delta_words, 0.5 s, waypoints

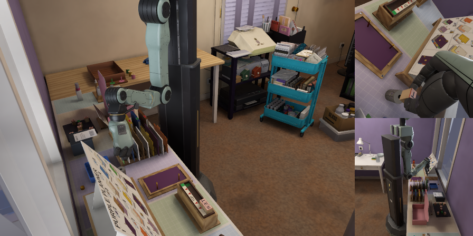R -270 728 901, -31 94 16, 43 29 -86, 8, tips 20 37 148, 22 75 150, 8 54 76, -13 52 67. Base. Camera 888, -2 52 85, 100 4 0

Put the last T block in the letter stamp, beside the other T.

R right 117 down 10 near 78 tipnear 3 ccw 36 tipright 7 close 8t502517495i502484495m500500500r500500500
